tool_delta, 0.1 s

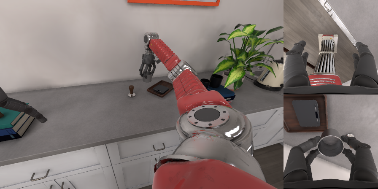R 40 342 771, -7 100 6, -65 0 -76, 50, tips 19 -33 146, 18 33 146, -18 32 146, -18 -33 146. L -347 249 189, 0 100 0, 52 0 86, 126, tips 18 74 147, 18 -74 147, -18 -74 147, -18 74 147. Camera 1406, 0 56 83, 100 0 0

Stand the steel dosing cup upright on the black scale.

R532454500500500500485t499534487i500450475m500452476r500550475 L500500500500500500500
